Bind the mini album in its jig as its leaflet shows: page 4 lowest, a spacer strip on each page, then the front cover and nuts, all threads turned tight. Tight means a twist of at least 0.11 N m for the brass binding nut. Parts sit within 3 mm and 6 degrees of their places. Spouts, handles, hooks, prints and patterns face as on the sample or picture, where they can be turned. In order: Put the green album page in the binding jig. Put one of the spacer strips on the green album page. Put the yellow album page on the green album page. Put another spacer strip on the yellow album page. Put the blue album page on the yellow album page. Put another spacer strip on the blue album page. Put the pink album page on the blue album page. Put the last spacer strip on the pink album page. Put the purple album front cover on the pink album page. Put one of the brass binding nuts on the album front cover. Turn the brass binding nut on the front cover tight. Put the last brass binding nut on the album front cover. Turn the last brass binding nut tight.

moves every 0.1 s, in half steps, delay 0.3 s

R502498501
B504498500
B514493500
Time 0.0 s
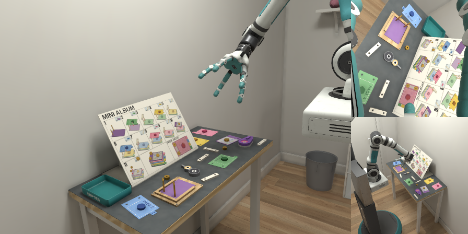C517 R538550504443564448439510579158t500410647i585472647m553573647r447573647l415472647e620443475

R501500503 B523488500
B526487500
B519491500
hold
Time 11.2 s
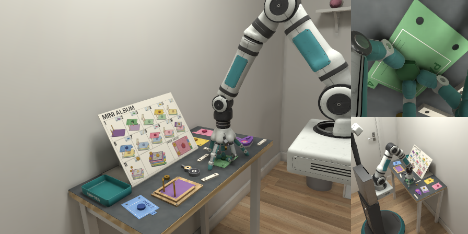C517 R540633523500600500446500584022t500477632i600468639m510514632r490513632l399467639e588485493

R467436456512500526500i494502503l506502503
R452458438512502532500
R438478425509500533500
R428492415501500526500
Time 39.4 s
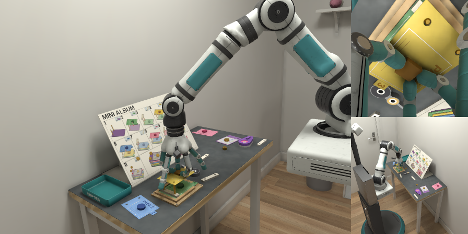C517 R492619470500600500438500578023t500478633i597468642m510514633r488517633l407470643e571492469

R502526501
R504528501
R502526501
R502522501
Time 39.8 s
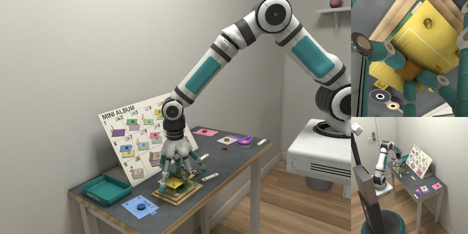C517 R492624470501600500439500579023t500478633i597468642m510514633r488517633l407470643e569494469

R502516501
hold
hold
hold
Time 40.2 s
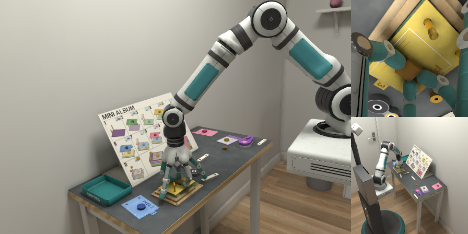C517 R492630470501600500439500579023t500478633i597468642m510514633r488517633l407470643e566497469

hold
Rt500502499i503499498m500498499
R503496499t500499500i501500500m500499500r500499500
Rm500501500r500501500
R502494501t500499500m501501500r499501500
R503486503t500499500m501502500r499502500
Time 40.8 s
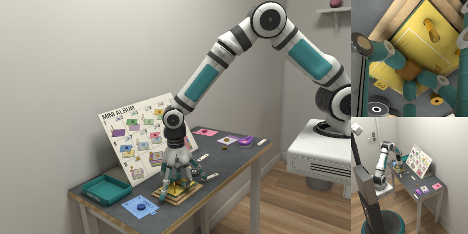C517 R492630470501600500439500579024t500478633i597468642m510514633r488517633l407470643e566497469

R506478508m501502500l499500499
R513470524501498504500t500495500i504498497m504505500r497504500l495498497
R521466542500496511500t500494500i510497493m506508500r496505500l489496493
R535474570505488523500l488496492
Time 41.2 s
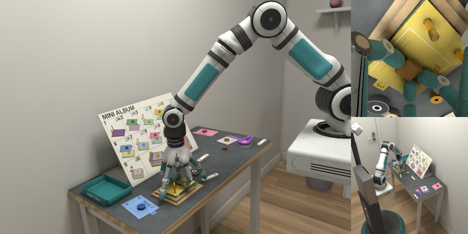C517 R493628470501600500439500579027t500476633i597468642m511515633r488518633l407470643e567495469

R544486592509478535500t500498500i508498493l489496492
R551494603514472537500i507498494l491497493
R551498603517470529500i506498494l493498494
R547498601519470513500r499500500
